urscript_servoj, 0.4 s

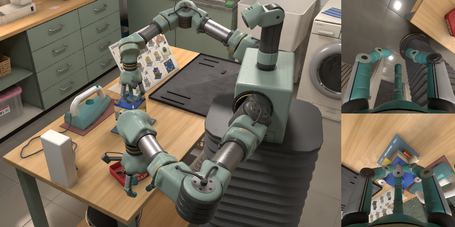R joints 111 19 -122 83 -89 82 -149, 559 -116 186, 0 0 -100, 100 -1 0, 20, tips 0 -18 146, 16 9 146, -16 10 146. L joints 116 82 -105 127 -121 119 -40, 336 403 225, 0 0 -100, 71 -70 0, 37, tips 0 27 146, 23 -13 146, -23 -13 146. Torso joints 433. Base. Camera 14 1153 1060, 23 -79 -57, -96 -28 0
servoj([1.9419, 0.3400, -2.1329, 1.4568, -1.5611, 1.4269, -2.6034]) # right
rq_move(219) # right
set_thumb([0.000, -0.018, 0.146]) # right
set_index([0.016, 0.009, 0.146]) # right
set_middle([-0.016, 0.010, 0.146]) # right
servoj([2.0308, 1.4308, -1.8360, 2.2145, -2.1149, 2.0783, -0.6960]) # left
rq_move(188) # left
set_thumb([0.000, 0.027, 0.146]) # left
set_index([0.023, -0.013, 0.146]) # left
set_middle([-0.023, -0.013, 0.146]) # left
set_torso([0.433])
set_base([0.000, 0.000, 0.0000])

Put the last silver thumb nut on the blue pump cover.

servoj([1.9322, 0.3384, -2.1333, 1.4620, -1.5669, 1.4156, -2.5893]) # right
rq_move(247) # right
set_thumb([0.000, -0.008, 0.143]) # right
set_index([0.003, 0.002, 0.140]) # right
set_middle([-0.004, 0.002, 0.140]) # right
set_thumb([0.000, 0.026, 0.146]) # left
set_base([0.000, 0.000, 0.0003])
